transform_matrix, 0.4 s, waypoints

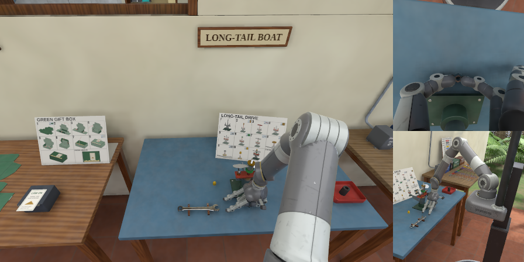R 540 -139 8, 0 7 -100, -3 100 7, 11, tips 0 -19 158, 30 121 161, 0 15 160, -30 123 158. Base. Camera 26 154 928, 78 -2 -63, -3 -100 0
matrix: -1.000 -0.027 -0.004 0.540 -0.027 0.997 0.070 -0.139 0.002 0.070 -0.998 0.008; gripper: 0.011; thumb: 0.000 -0.019 0.158; index: 0.030 0.121 0.161; middle: 0.000 0.015 0.160; ring: -0.030 0.123 0.158
base: 0.000 0.000 0.000

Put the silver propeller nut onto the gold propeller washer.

matrix: -1.000 -0.027 -0.004 0.540 -0.027 0.997 0.070 -0.139 0.002 0.070 -0.998 0.010; gripper: 0.000; thumb: 0.000 -0.016 0.156; index: 0.030 0.119 0.162; middle: 0.000 0.010 0.157; ring: -0.030 0.119 0.162
